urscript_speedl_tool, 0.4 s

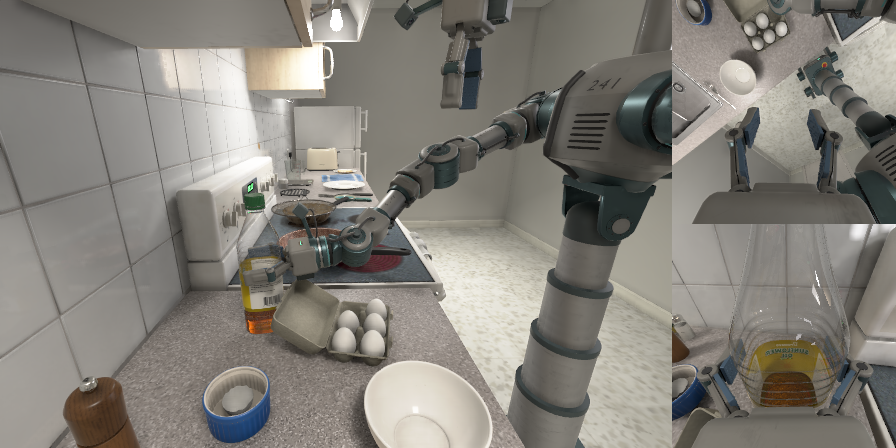R -176 261 537, -98 11 -18, -18 -1 98, 96. L 178 -29 469, 1 100 0, 63 -1 78, 62. Base. Camera 394, 0 31 95, 100 1 0

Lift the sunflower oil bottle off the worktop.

speedl(in_tool([0.010, 0.009, -0.031, 0.00, 0.00, 0.00]), a=5) # right
rq_move(0) # right
speedl(in_tool([0.000, 0.000, 0.000, 0.00, 0.00, 0.00]), a=5) # left
rq_move(90) # left
set_base([0.000, 0.000, 0.000])
